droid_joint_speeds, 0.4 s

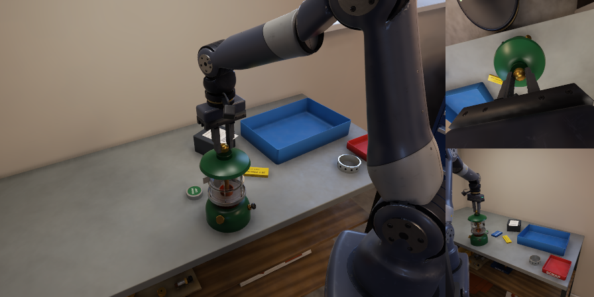R joints 25 27 85 0 68 17, 460 -181 256, 0 1 -100, 67 75 0, 25. Torso joints 543. Base. Camera 232 449 710, 28 -77 -57, -95 -31 -6

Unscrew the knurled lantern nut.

[0.00, 0.00, 0.00, -0.01, 0.01, -2.05, 0.83, 0.000, 0.000, 0.000, 0.000]
